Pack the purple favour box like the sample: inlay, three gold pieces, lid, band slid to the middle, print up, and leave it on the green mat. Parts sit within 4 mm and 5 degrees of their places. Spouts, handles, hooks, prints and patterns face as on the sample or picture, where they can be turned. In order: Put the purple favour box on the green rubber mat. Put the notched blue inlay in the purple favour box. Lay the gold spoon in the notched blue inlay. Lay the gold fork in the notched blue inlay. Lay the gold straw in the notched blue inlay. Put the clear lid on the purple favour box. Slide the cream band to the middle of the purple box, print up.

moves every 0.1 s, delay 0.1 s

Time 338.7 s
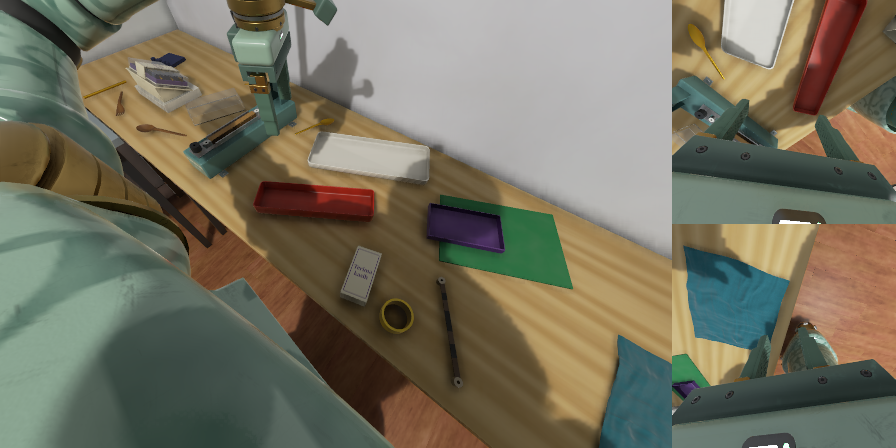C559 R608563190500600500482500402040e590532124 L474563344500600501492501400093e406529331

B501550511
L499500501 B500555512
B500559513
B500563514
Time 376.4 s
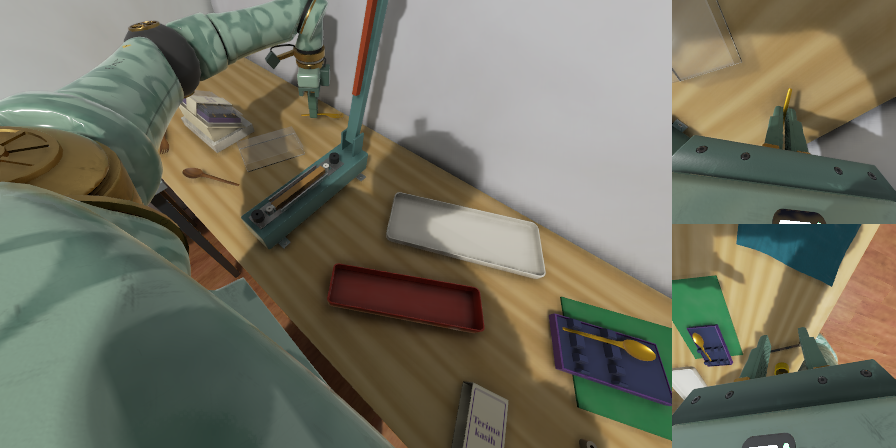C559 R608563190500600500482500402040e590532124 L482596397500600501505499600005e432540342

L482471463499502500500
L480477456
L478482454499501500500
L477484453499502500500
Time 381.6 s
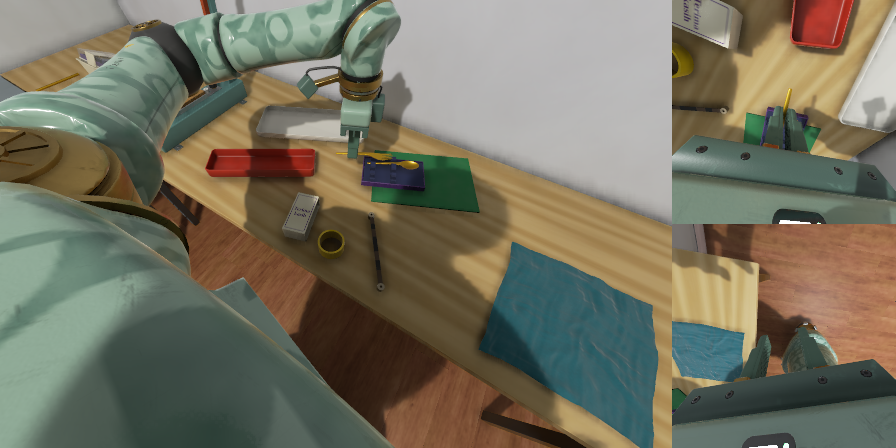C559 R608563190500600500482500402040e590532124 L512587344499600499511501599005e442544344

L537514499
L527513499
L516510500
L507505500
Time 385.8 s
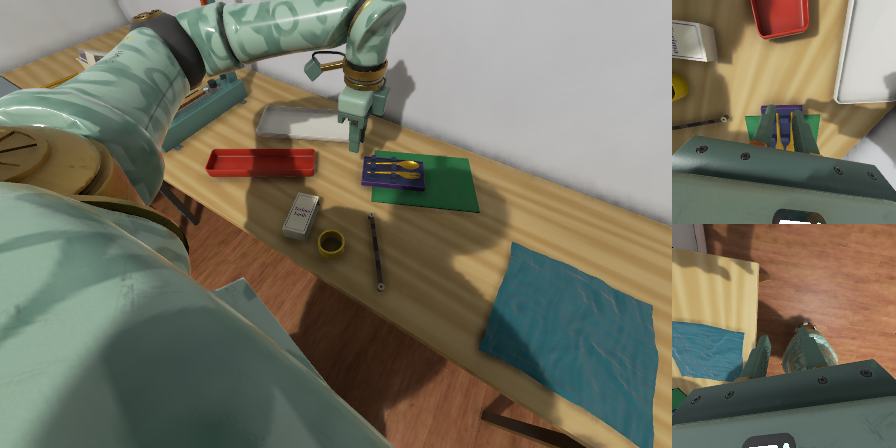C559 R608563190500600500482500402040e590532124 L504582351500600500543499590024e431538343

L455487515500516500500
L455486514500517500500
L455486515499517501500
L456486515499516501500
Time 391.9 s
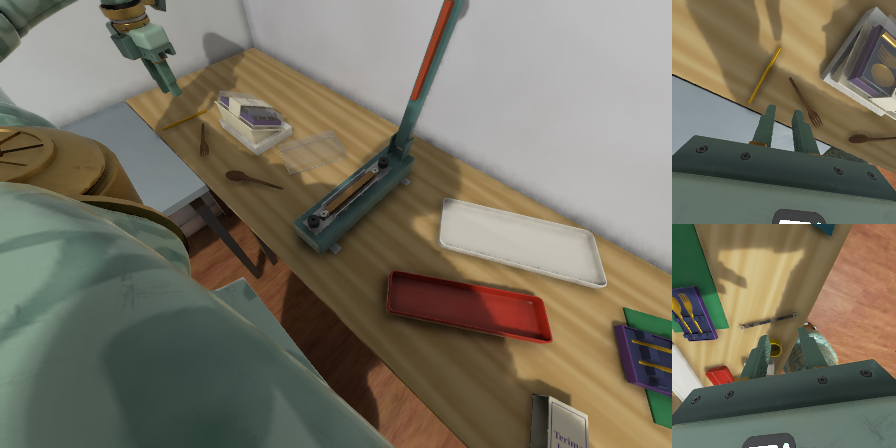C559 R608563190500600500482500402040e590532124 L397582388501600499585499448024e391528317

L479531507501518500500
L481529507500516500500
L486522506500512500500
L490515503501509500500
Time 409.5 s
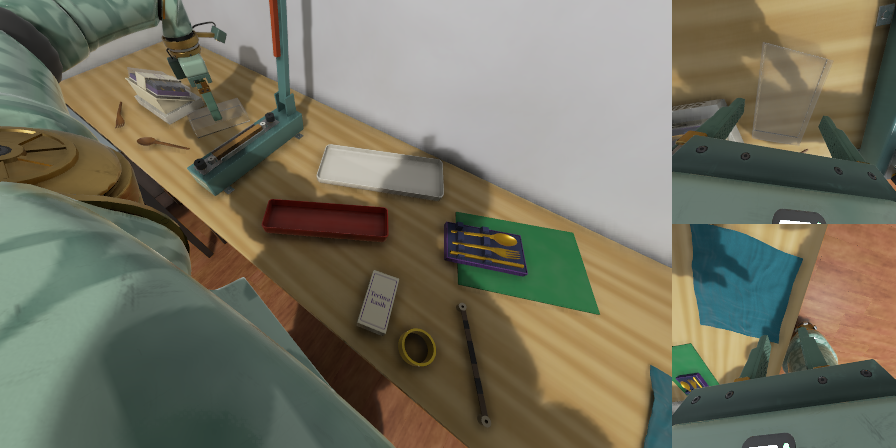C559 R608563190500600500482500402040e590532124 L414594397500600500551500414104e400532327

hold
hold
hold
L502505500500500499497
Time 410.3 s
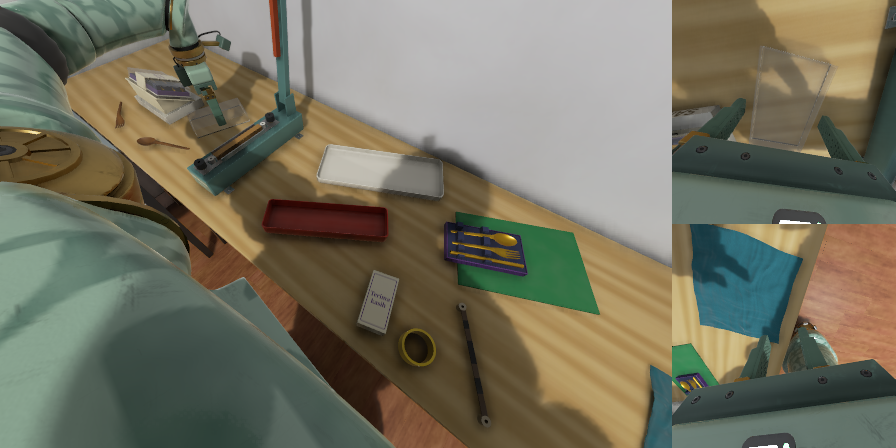C559 R608563190500600500482500402040e590532124 L416599397500600500551500414098e401533327

L500509499500500500497
hold
L500501500
hold
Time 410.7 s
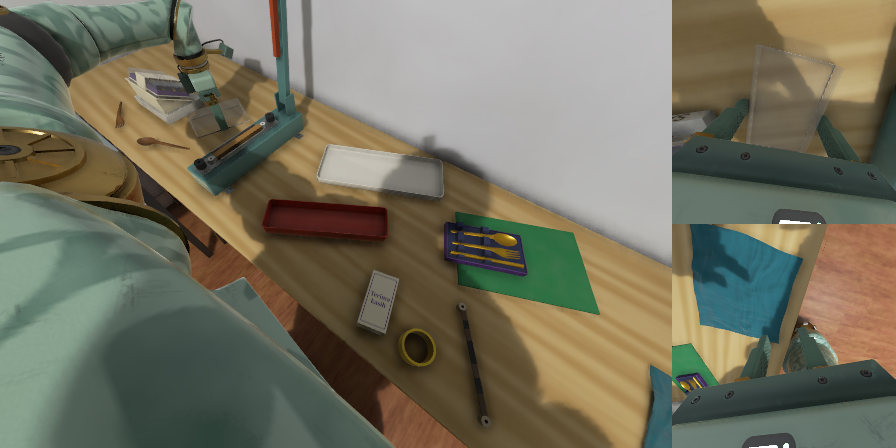C559 R608563190500600500482500402040e590532124 L416602397500600500551500414095e401534327

L500500500500500500497
hold
L500499499501500500497
hold
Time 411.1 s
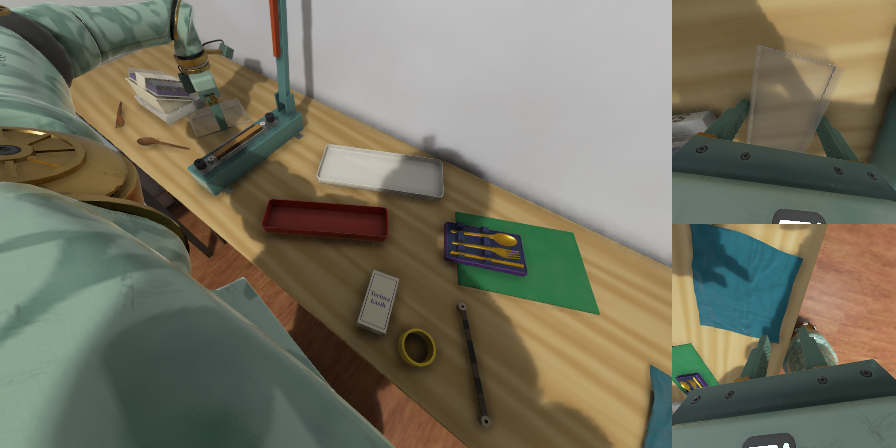C559 R608563190500600500482500402040e590532124 L416602397500600500551500414089e401533327

L499499500500500500497
hold
L500500500500500500497
hold
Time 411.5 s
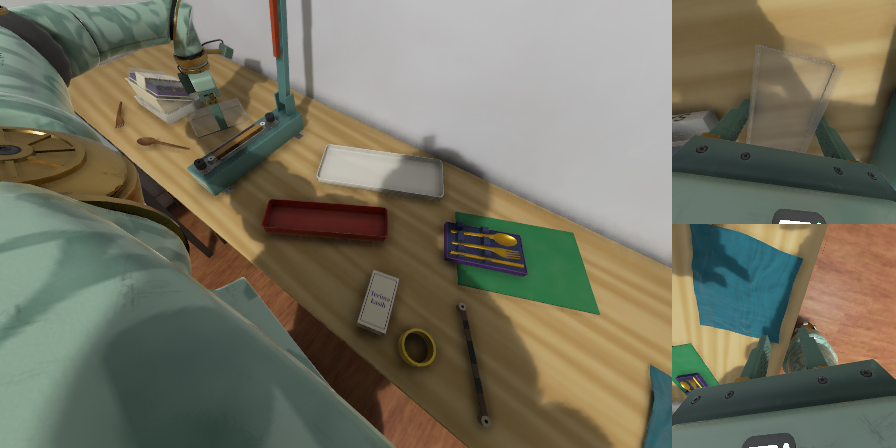C559 R608563190500600500482500402040e590532124 L416602397500600500551500414086e401533327

L500499499500500500497
hold
L500499500500500500497
hold
L500500500500500500497
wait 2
L499489500
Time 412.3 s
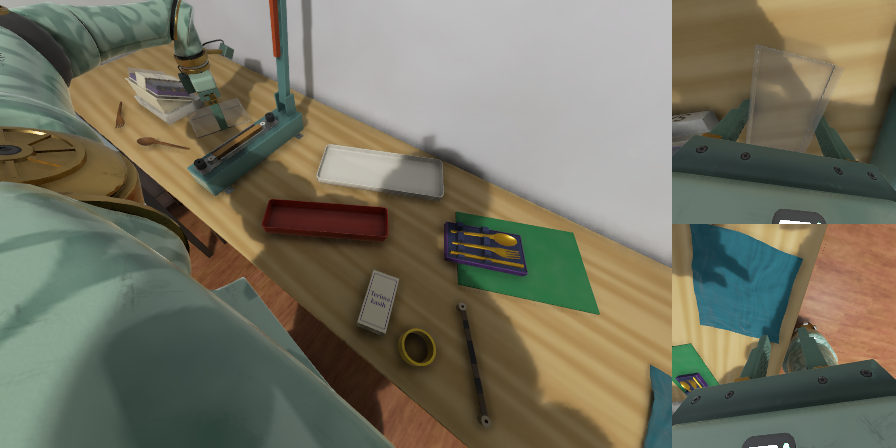C559 R608563190500600500482500402040e590532124 L416602397500600500551500414085e401534327

L501477498500501500500
L508468490500506499500
L516463481500511499500
L522463473500513500500e485493487
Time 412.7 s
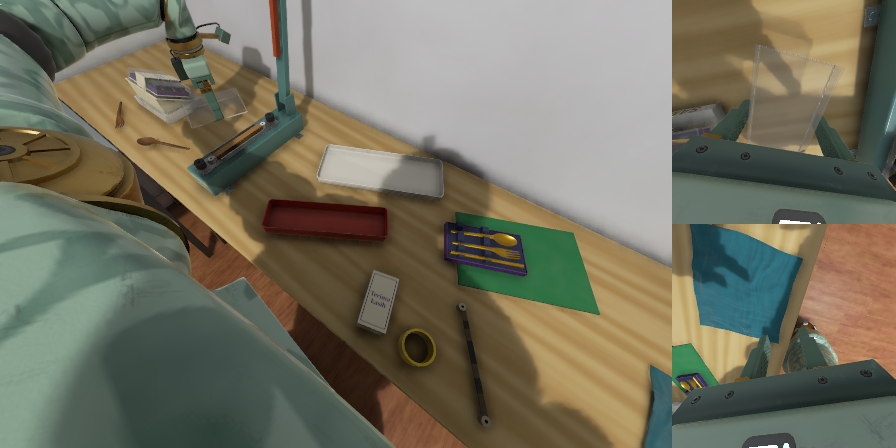C559 R608563190500600500482500402040e590532124 L419589392501600501543500410085e397530324

L526466469499514500500
L529473465499514500500
L531479462499514500500
L532485462499513499500
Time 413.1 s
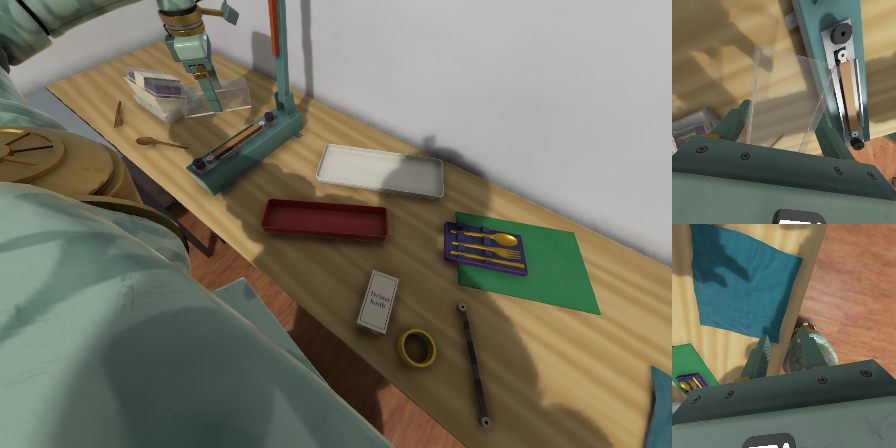C559 R608563190500600500482500402040e590532124 L432576377500600501523501403085e392527318

L531490463499511499500
L524494471499509500500
L516496480499506500500
L508499490499503499500
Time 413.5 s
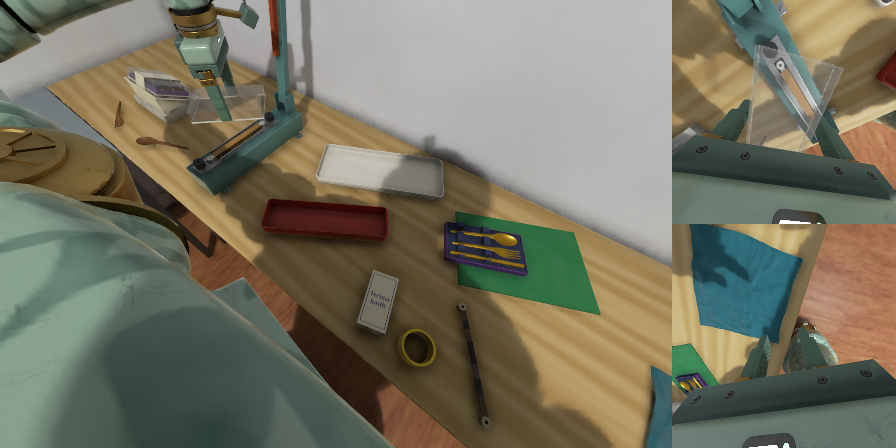C559 R608563190500600500482500402040e590532124 L443573365500600501510501400085e391526316

hold
L500499499
hold
hold
B500495502
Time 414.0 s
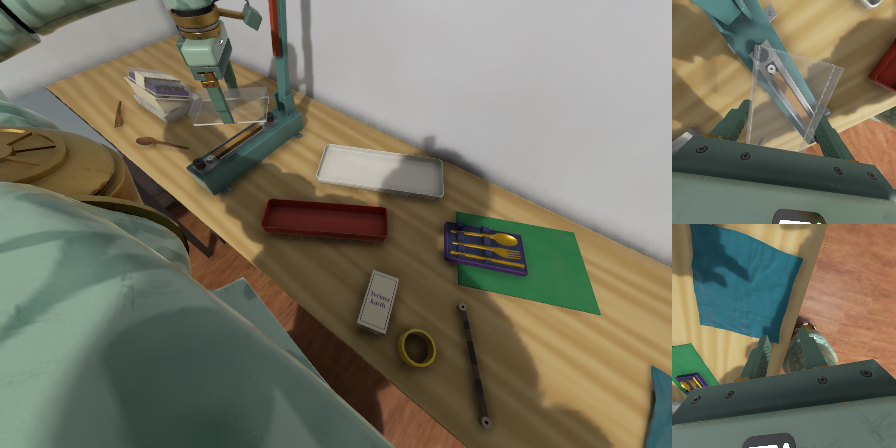C559 R608563190500600500482500402040e590532124 L443573364501600500509500400085e390526316

B500486507
B500476512
B500467516
L500499499 B500459520
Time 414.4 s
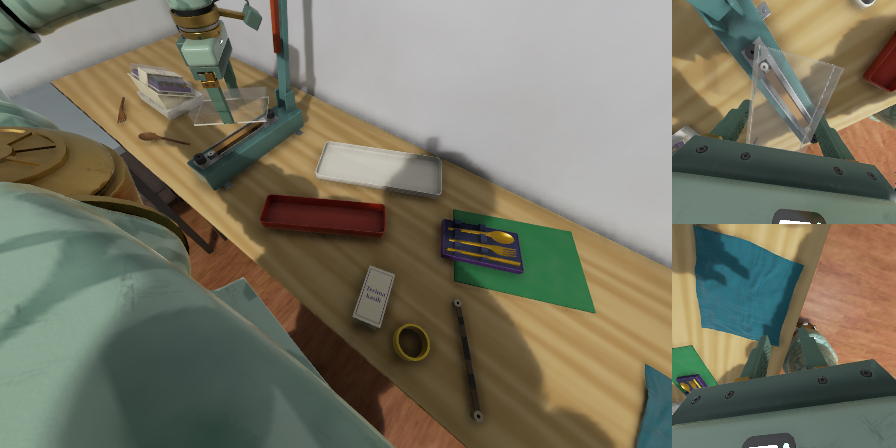C559 R608563190500600500482500402040e592532123 L443573364501600500509500400085e391526314

B500452524
B500446526
B500441528
B500438530
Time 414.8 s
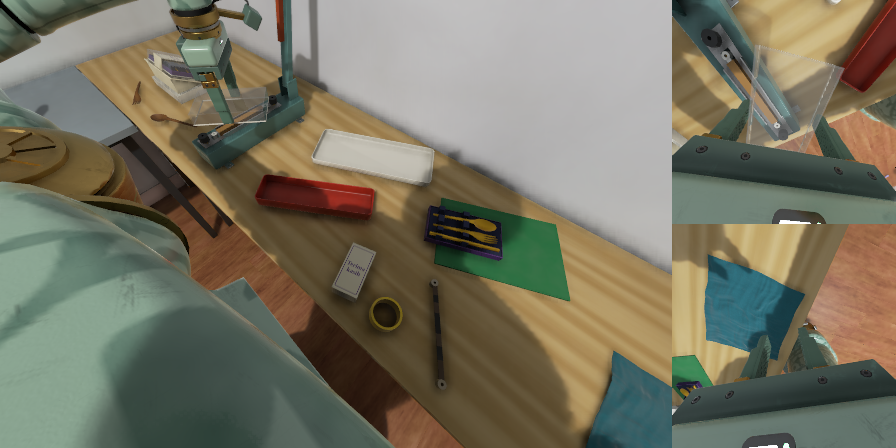C559 R608563190500600500482500402040e593532123 L443573364501600500509500400085e392526313

B500436532
B500436532
B501438530
B501441529
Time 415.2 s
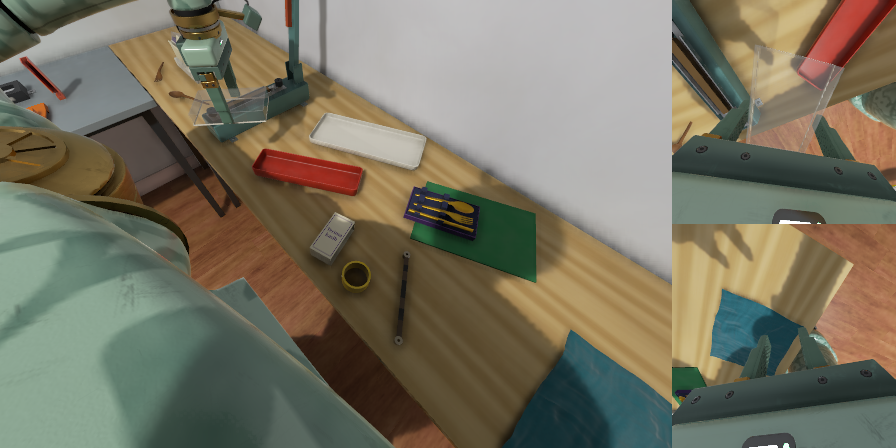C559 R608563190500600500482500402040e593532123 L443573364501600500509500400085e392526313

B500445527
B500451524
B500458520
B500466516
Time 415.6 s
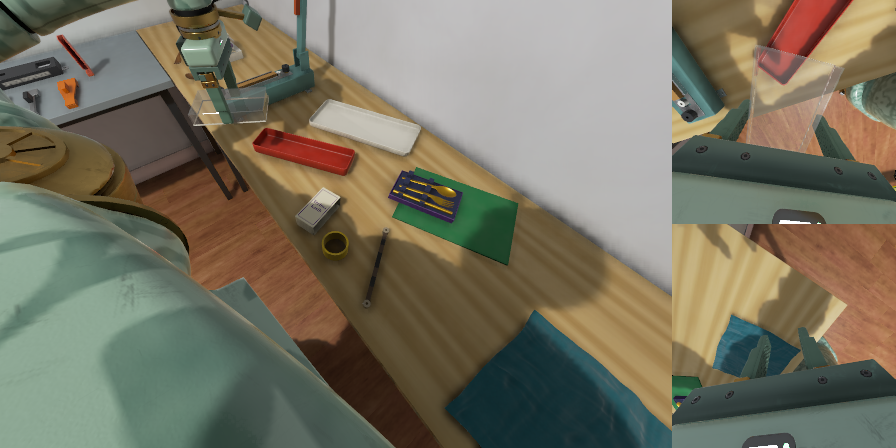C559 R608563190500600500482500402040e592532124 L443573364501600500509500400085e391526314

B500475512
B499484508
hold
hold
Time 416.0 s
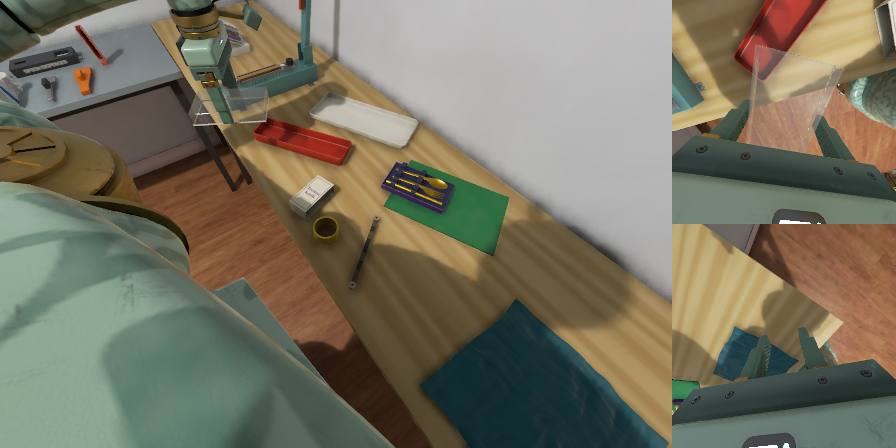C559 R608563190500600500482500402040e590532124 L443573364501600500509500400085e390526316

hold
hold
hold
hold
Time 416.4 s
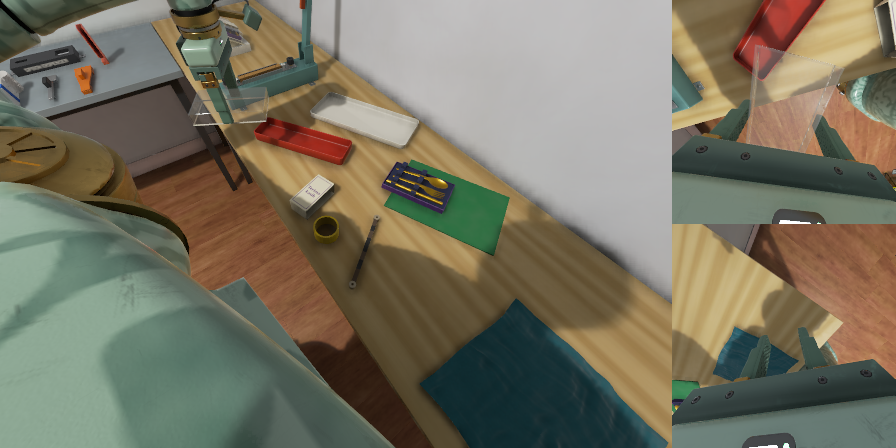C559 R608563190500600500482500402040e590532124 L443573364501600500509500400085e390526316

hold
L510501497500502500500
L522503493500504500500
L534505490500506500500
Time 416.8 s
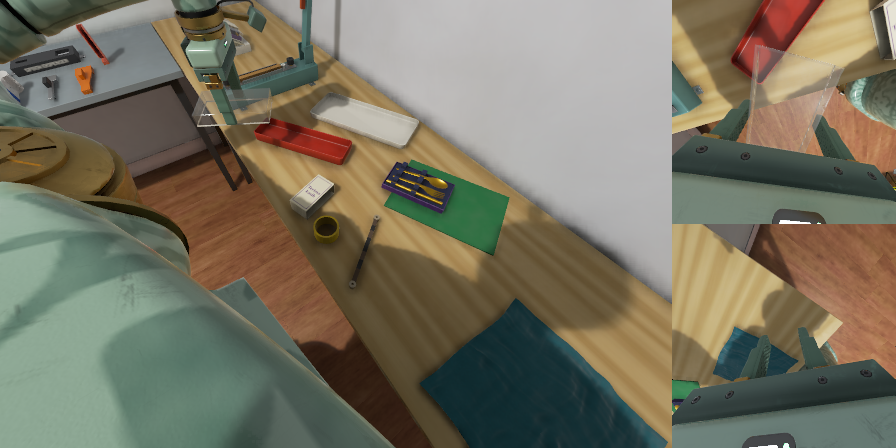C559 R608563190500600500482500402040e590532124 L448574363500600500506500400085e392526318

L543506487500508500500
L548507486500509500500
L550507486500509500500
L551508485500509499500
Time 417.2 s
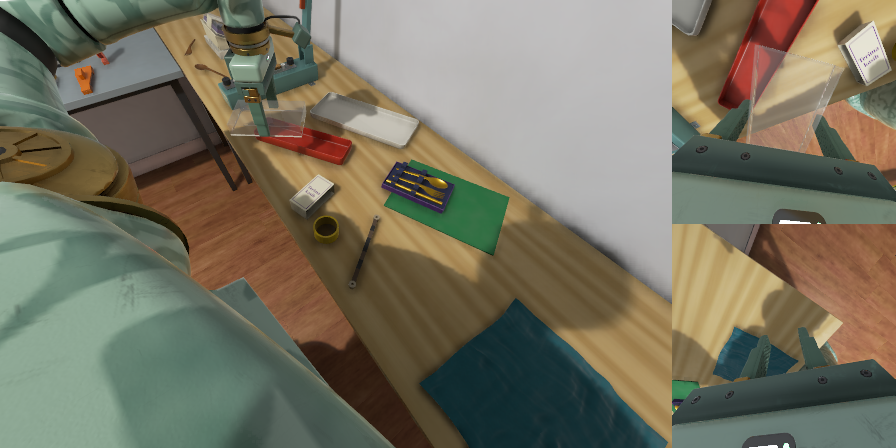C559 R608563190500600500482500402040e590532124 L469577358500600500493500400085e404532329

L551508485500509499500
L550507485500509500500
L551507485500509500500e544511520
L551508485500509499500
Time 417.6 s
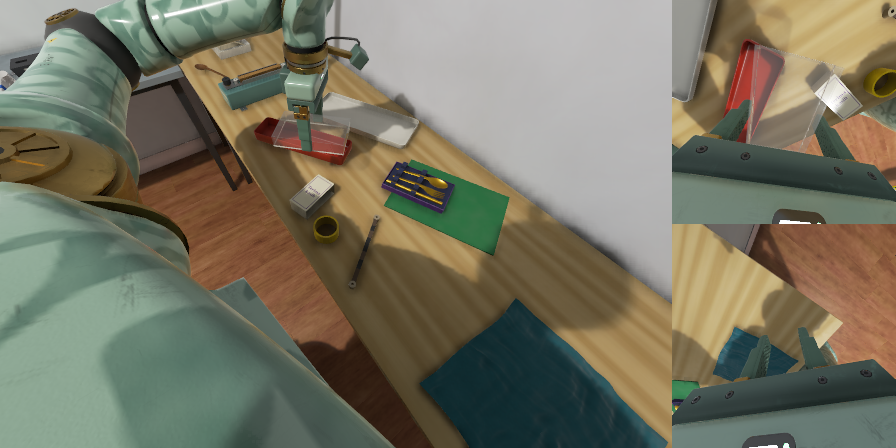C559 R608563190500600500482500402040e590532124 L492581351500600500479500402085e422539340

L551507485500509499500
L551507485500509499500
L550507485501509500500
L550508486501509500500
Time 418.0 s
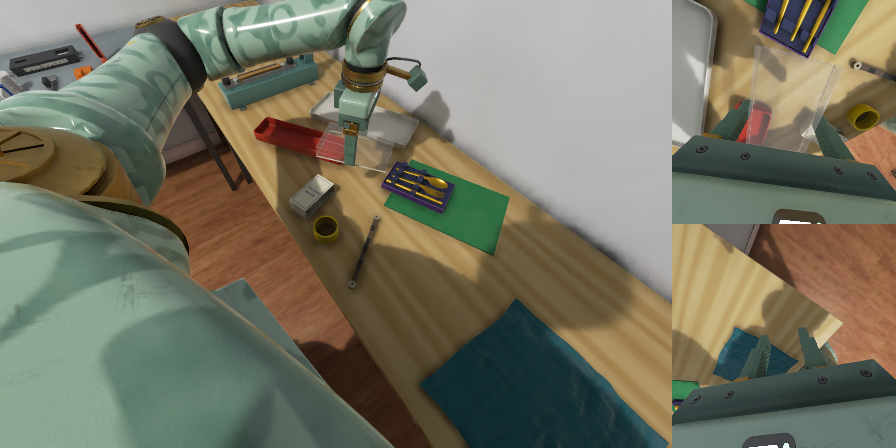C559 R608562190500600500482500402040e590532124 L515584345499600500466500406085e445542344

L549509486500508499500
L548511486500508499500
L544512487500509499500
L533511491500507499500
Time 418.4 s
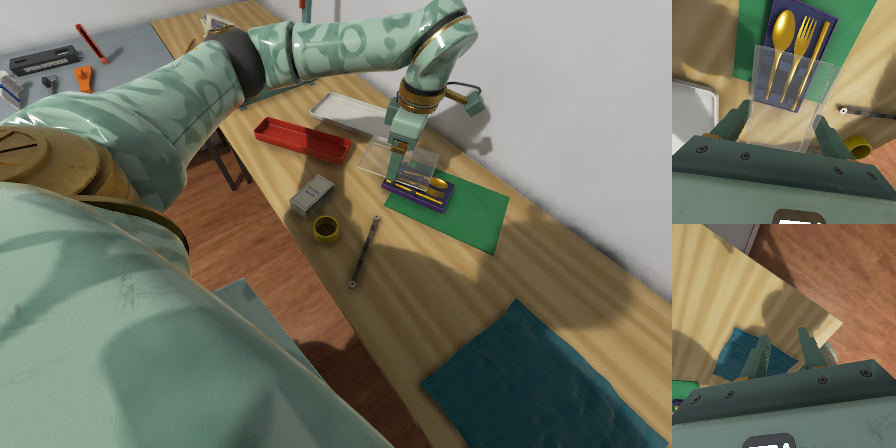C559 R608563190500600500482500402040e590532124 L536589339499600500454499411085e466544343

L521510495500505499500
L510506498
hold
L499499500
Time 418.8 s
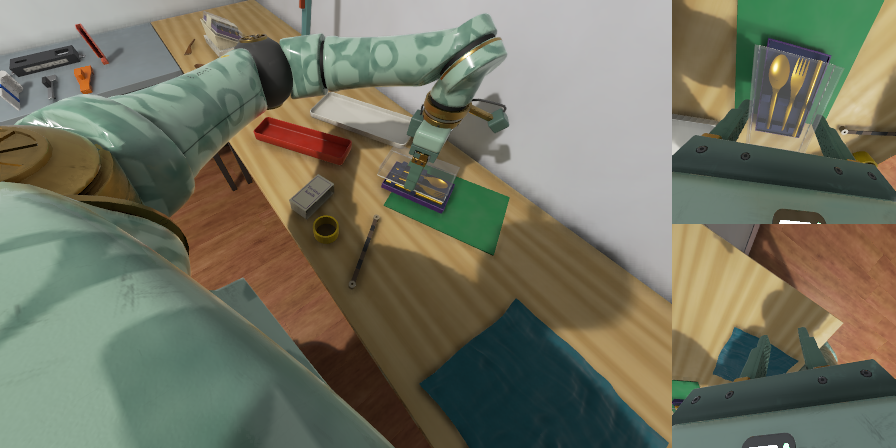C559 R608563190500600500482500402040e590532124 L542592338500600500450500414085e471546341

hold
hold
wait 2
L500500499
L502500498
